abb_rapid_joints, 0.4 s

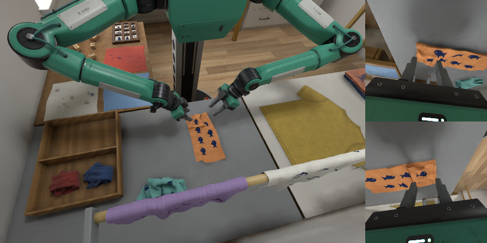R joints 88 55 -123 126 -99 30 -23, 409 -134 65, 0 57 -82, -100 0 0, 41. L joints 73 36 -104 122 -116 42 1, 408 -13 68, 0 -58 -82, 100 0 -1, 40. Torso joints 652. Base. Camera 826 -283 719, -50 15 -85, 24 97 3
T_ROB_R: MoveAbsJ [87.9,54.7,-123.1,125.8,-99.0,29.9,-23.3], vmax, fine, tool0;
T_ROB_R: g_MoveTo 40.8;
T_ROB_L: MoveAbsJ [72.5,35.6,-103.9,121.5,-115.5,42.5,0.9], vmax, fine, tool0;
T_ROB_L: g_MoveTo 40.2;
Set_torso [651.7];
Set_base [0.0,0.0,0.0];

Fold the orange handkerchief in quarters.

T_ROB_R: MoveAbsJ [86.0,54.3,-123.4,124.6,-100.3,28.8,-23.5], vmax, fine, tool0;
T_ROB_R: g_MoveTo 37.8;
T_ROB_L: MoveAbsJ [70.5,33.7,-104.0,119.8,-117.8,42.3,1.7], vmax, fine, tool0;
